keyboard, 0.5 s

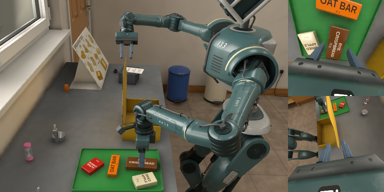R -68 480 1336, 2 72 -69, -100 2 -1, 34. L 22 711 852, 0 100 0, 5 0 100, 72. Base. Camera 761, 2 46 89, 100 -4 0

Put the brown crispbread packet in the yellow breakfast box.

L> f24 x3
